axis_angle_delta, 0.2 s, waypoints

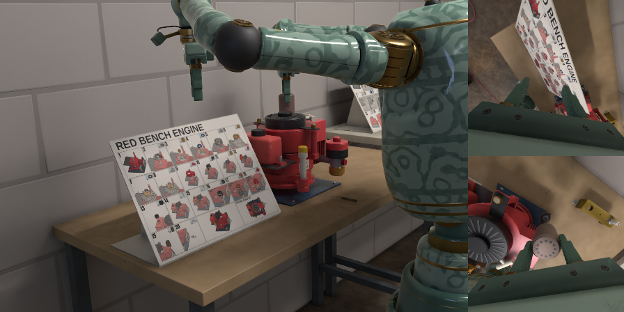R 611 -111 1027, -1 0 -100, 69 -73 0, 51. L 470 404 1111, 0 0 -100, 79 -61 0, 64. Base. Camera -471 1239 1263, 68 -69 -24, -72 -69 -5

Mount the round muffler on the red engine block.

right position: 1.2 0.8 -3.8; rotation: 0.04 -0.78 0.63 0.7; gripper: 4.1
left position: 0.0 -0.1 0.0
base: 0.0 0.0 0.0
